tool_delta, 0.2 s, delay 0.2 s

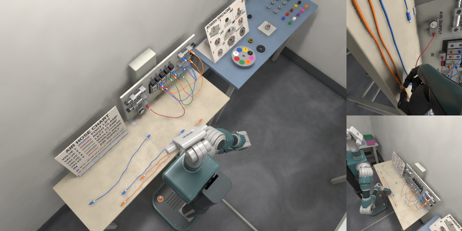R 148 1692 534, 44 77 46, -72 -1 69, 1, tips 18 36 106, 19 58 108, 6 44 63, -10 41 57, -21 41 52. Base. Camera 1702, 4 92 39, 100 -4 0

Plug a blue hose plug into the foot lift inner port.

R502494503500500500499t502515492i503486492m500500500r499500500l500501499 B500500500
